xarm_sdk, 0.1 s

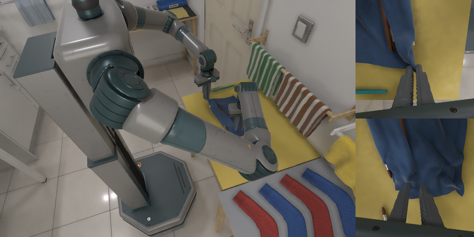R 540 -75 796, 0 0 -100, 96 -26 0, 20. L 465 179 818, -1 0 -100, -99 -13 1, 7. Base. Camera 132 -585 1641, 12 63 -77, 95 -30 -9
right.set_servo_cartesian([540.2, -75.2, 796.3, 179.8, 0.2, 74.8])
right.set_gripper_position(131)
left.set_servo_cartesian([464.7, 178.8, 818.1, 179.7, 0.2, -82.6])
left.set_gripper_position(45)
base.move(0.0, 0.0, 0.0)

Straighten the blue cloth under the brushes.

right.set_servo_cartesian([540.1, -74.8, 793.4, 179.8, 0.2, 74.8])
left.set_servo_cartesian([464.7, 178.7, 818.2, 179.7, 0.3, -82.6])
left.set_gripper_position(43)
